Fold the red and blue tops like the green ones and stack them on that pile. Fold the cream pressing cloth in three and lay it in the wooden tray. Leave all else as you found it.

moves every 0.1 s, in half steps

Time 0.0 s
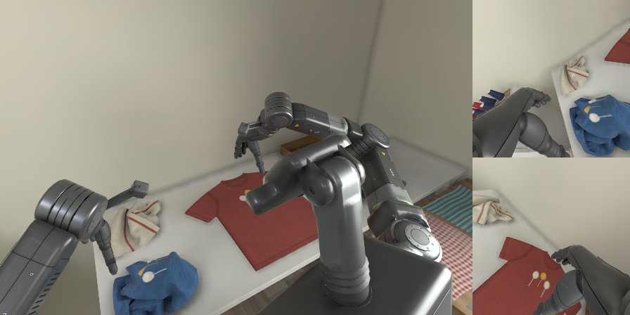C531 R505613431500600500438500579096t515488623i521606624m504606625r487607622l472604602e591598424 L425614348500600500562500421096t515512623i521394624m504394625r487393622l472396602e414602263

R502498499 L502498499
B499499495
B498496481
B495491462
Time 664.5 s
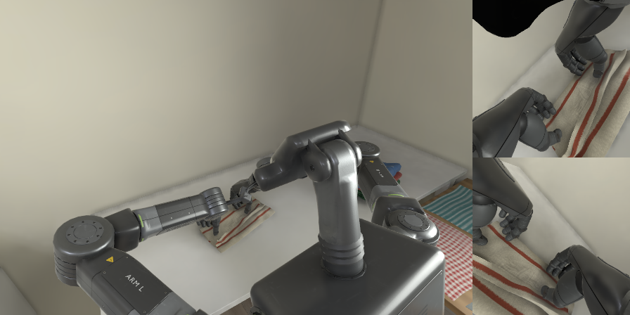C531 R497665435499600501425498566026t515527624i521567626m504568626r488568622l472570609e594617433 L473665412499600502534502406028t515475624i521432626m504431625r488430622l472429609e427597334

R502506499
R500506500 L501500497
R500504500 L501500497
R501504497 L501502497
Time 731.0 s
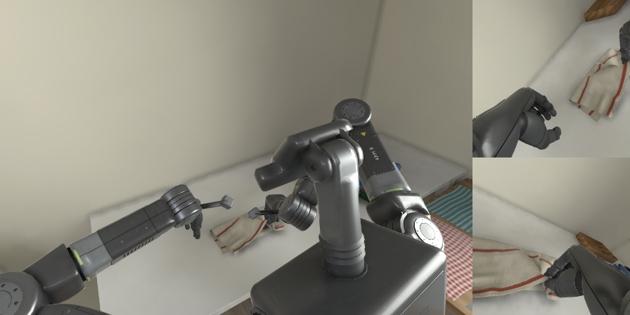C531 R519656410487597522488477596000t514542624i522551626m503548625r488547622l473549609e577579424 L465642388499600505516505401020t515471624i521436625m504435625r488436622l472433609e415594303

R497490504495474491500e549504506
R497490504495474491500e549510507
R497492504496476493500e547506506
R499494503496478493500
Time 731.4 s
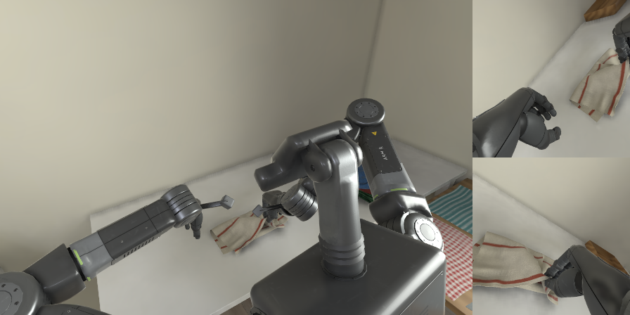C531 R518654411489598517470481594000t513542624i522551626m503549625r488547622l473549609e586580425 L465642388499600505516505401020t515471624i521436625m504435625r488436622l472433609e415595303

R500496500497478495500
R502496499497480495500
R502496499497482495500
R502496499498486496500
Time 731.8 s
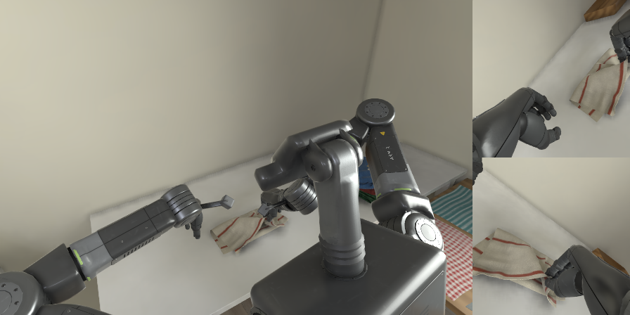C531 R518654411492599513457484589000t513542624i522551626m503549625r488547622l473549609e592580425 L466642388499600505516505401020t515471624i521436625m504435625r488436622l472433609e415594303

R502496499498488496500
R502498499499492498500
R502498499
hold
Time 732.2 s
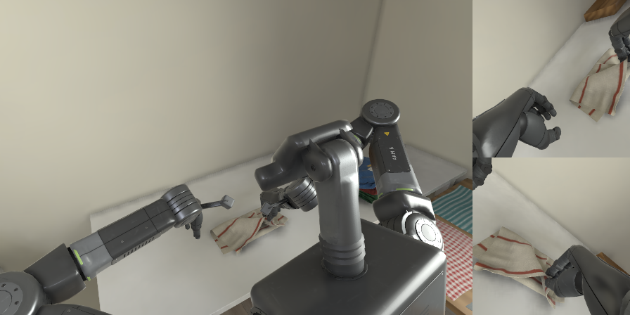C531 R518654411492599512452486587000t513542624i522551626m503549625r488547622l473549609e595581425 L466642388499600505516505401020t515471624i521436625m504435625r488436622l472433609e415594303

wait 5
R503502496499498498500
R504504495498496496500
R506508494496496497500
R506508494496498497500
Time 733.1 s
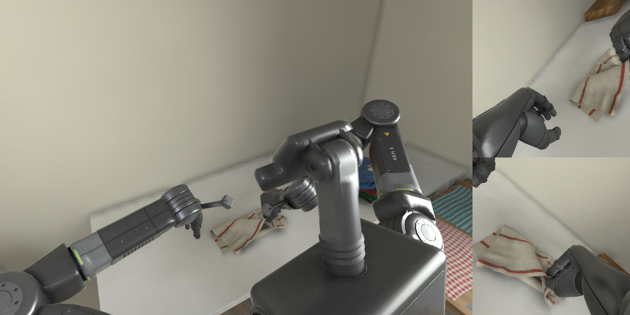C531 R519655410494599511450488586000t513542624i522551626m503549625r488547622l473549609e596581425 L465642388499600505516505401020t515471624i521436625m504435625r488436622l472433609e415594303

R503510494495496496500
R502512492495496496500
R502514495493494495500
R502516495493496495500
